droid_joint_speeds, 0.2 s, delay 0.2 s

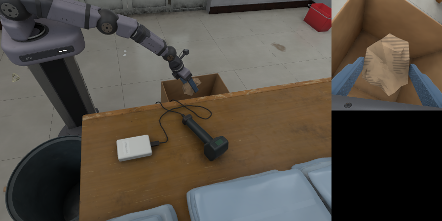R joints -75 98 31 1 20 154, 235 661 561, 13 49 -86, 97 13 22, 94. Torso joints 725. Camera 890 161 1357, -54 29 -79, 42 91 4

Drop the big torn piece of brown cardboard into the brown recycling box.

[0.00, 0.05, -0.06, 0.00, 0.01, 0.00, 0.28, -0.098]
